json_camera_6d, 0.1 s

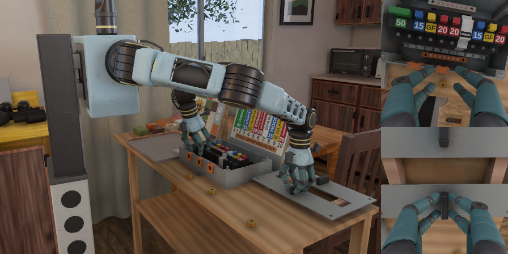R 330 187 1040, 2 97 26, 52 21 -83, 13, tips 19 -14 131, 19 14 131, -19 15 131, -19 -16 131. L 31 76 1219, 24 88 41, 63 18 -75, 38, tips 19 27 131, 19 -27 131, -19 -26 131, -19 26 131. Base. Camera 497, -2 -96 -26
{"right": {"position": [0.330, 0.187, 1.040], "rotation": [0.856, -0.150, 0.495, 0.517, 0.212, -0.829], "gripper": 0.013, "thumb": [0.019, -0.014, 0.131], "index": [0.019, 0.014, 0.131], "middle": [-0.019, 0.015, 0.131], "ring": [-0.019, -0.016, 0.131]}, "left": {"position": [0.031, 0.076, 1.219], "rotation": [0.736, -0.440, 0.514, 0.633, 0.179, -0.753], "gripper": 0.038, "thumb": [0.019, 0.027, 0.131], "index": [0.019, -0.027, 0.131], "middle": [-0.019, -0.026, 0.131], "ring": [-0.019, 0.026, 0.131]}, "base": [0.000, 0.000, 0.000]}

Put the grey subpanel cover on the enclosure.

{"right": {"position": [0.330, 0.187, 1.040], "rotation": [0.856, -0.150, 0.495, 0.517, 0.213, -0.829], "gripper": 0.000, "thumb": [0.019, -0.013, 0.131], "index": [0.019, 0.013, 0.131], "middle": [-0.019, 0.014, 0.131], "ring": [-0.019, -0.012, 0.132]}, "left": {"position": [-0.007, 0.106, 1.189], "rotation": [0.514, -0.260, 0.818, 0.858, 0.121, -0.500], "gripper": 0.037, "thumb": [0.019, 0.027, 0.131], "index": [0.019, -0.027, 0.131], "middle": [-0.019, -0.027, 0.131], "ring": [-0.019, 0.027, 0.131]}, "base": [0.000, 0.000, 0.000]}
